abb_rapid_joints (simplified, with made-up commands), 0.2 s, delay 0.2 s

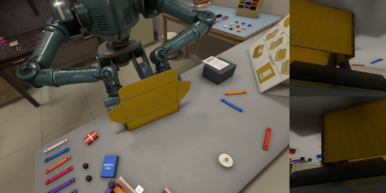R joints 67 36 -89 108 29 -75 79, 527 -116 726, 64 -1 -77, -2 100 -3, 8. L joints 69 34 -89 108 32 -78 81, 524 106 733, 62 2 -78, -1 100 2, 9. Torso joints 253. Base. Camera 873 -94 1198, -68 15 -72, 35 93 -14
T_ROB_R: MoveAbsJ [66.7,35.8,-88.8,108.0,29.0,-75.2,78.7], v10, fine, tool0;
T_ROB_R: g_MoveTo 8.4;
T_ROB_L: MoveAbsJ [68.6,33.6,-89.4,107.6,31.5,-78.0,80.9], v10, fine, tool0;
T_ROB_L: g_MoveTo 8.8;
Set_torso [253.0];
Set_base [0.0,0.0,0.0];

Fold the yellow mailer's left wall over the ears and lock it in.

T_ROB_R: MoveAbsJ [65.7,34.9,-90.4,107.1,25.1,-75.7,80.0], v50, fine, tool0;
T_ROB_R: g_MoveTo 0.0;
T_ROB_L: MoveAbsJ [65.7,33.5,-91.9,106.7,23.8,-76.8,83.9], v100, fine, tool0;
T_ROB_L: g_MoveTo 7.1;
Set_torso [251.7];
Set_base [0.0,0.1,0.0];
